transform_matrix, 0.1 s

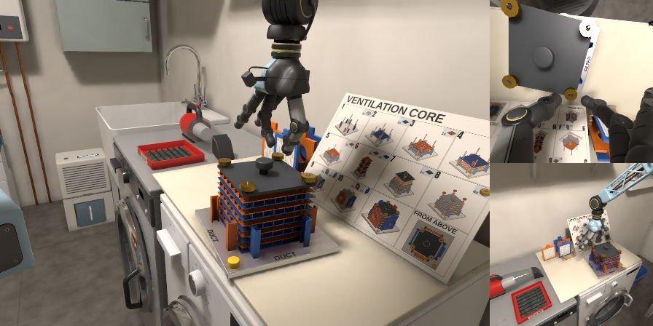R 662 -135 195, 0 1 -100, 29 96 1, 34, tips 0 -30 176, 30 125 157, 0 28 178, -30 124 157. Base. Camera 92 -519 402, 71 60 -36, 65 -76 3
matrix: -0.956 0.294 -0.001 0.662 0.294 0.956 0.006 -0.135 0.002 0.006 -1.000 0.195; gripper: 0.034; thumb: 0.000 -0.030 0.176; index: 0.030 0.125 0.157; middle: 0.000 0.028 0.178; ring: -0.030 0.124 0.157
base: 0.000 0.000 0.000

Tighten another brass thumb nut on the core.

matrix: -0.956 0.292 -0.001 0.662 0.292 0.956 0.006 -0.135 0.003 0.005 -1.000 0.196; gripper: 0.035; ring: -0.030 0.125 0.157
base: 0.000 0.000 0.001
